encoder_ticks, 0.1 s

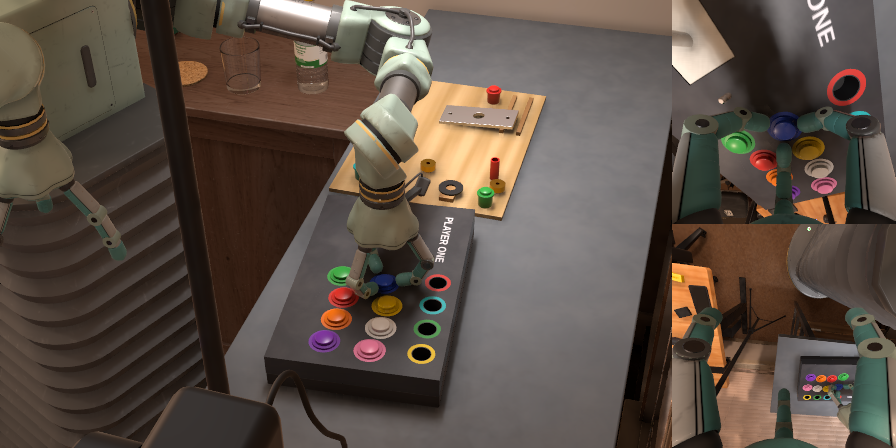R joints 103 42 -71 138 -107 125 146, 305 -169 274, 0 0 -100, 0 100 0, 142, tips 0 -82 147, 71 41 147, -71 41 147. L joints 70 41 -76 103 -143 116 54, 488 207 58, -1 0 -100, 84 54 0, 34, tips 0 25 133, 22 -13 133, -22 -13 133. Torso joints 409. Base. Camera 1208 -625 1022, -55 57 -61, 74 67 -5
3220,2528,1235,3617,833,3470,3710,142,0,-82,147,71,41,147,-71,41,147,2850,2512,1186,3223,424,3370,2660,34,0,25,133,22,-13,133,-22,-13,133,409,0,0,2048

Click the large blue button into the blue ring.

3220,2528,1235,3618,833,3470,3710,142,0,-82,147,71,41,147,-71,41,147,2863,2514,1186,3228,430,3381,2657,26,0,21,133,18,-10,133,-18,-10,133,409,0,0,2048
